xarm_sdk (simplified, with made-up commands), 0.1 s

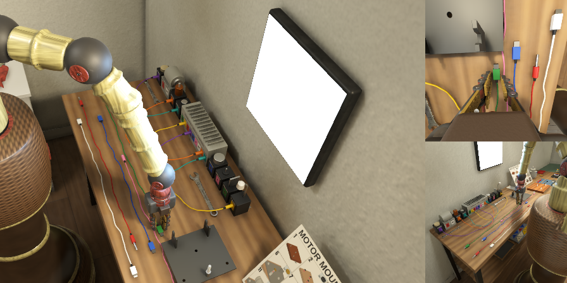R 486 -353 23, 0 0 -100, -100 -1 0, 23. Base. Camera 199 -1050 1290, 37 57 -73, 90 -42 12
arm.set_servo_cartesian([485.6, -353.2, 22.9, 179.8, 0.0, -89.6])
arm.set_gripper_position(146)
base.move(0.0, 0.0, 0.0)

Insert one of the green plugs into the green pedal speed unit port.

arm.set_servo_cartesian([484.3, -353.7, 17.1, 180.2, 0.0, -89.5])
arm.set_gripper_position(0)
